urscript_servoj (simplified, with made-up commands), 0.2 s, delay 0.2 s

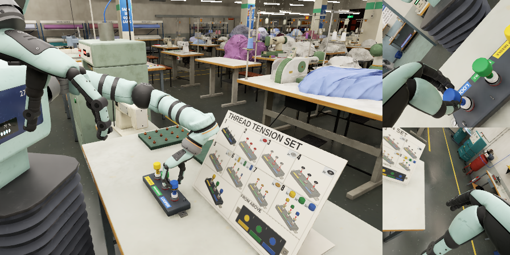R joints 105 95 -65 111 -117 98 -166, 467 -310 1225, 0 0 -100, 100 0 0, 81, tips 13 -10 103, 18 89 104, 3 90 105. L joints 77 31 -68 55 152 -113 -70, 504 89 884, -2 -2 -100, 81 59 -2, 19, tips 13 -24 104, 20 -54 106, 5 -56 106. Torso joints 253. Base. Camera 664 -575 1336, -14 92 -37, 99 15 -1
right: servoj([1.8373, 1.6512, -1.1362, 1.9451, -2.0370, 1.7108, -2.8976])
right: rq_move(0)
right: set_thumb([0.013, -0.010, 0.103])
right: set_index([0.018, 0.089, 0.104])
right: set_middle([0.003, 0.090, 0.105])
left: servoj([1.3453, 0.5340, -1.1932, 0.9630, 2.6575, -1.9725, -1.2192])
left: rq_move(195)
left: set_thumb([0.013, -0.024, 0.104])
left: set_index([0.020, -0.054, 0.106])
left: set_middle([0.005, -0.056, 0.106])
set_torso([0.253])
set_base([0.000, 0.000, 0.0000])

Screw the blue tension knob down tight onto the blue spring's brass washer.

right: servoj([1.8380, 1.6505, -1.1361, 1.9462, -2.0379, 1.7120, -2.8962])
left: servoj([1.2768, 0.6540, -1.1529, 1.1572, 2.5212, -1.6782, -1.0456])
left: rq_move(186)
left: set_thumb([0.013, -0.022, 0.104])
left: set_index([0.020, -0.056, 0.106])
left: set_middle([0.005, -0.057, 0.106])
set_base([0.000, 0.000, -0.0002])
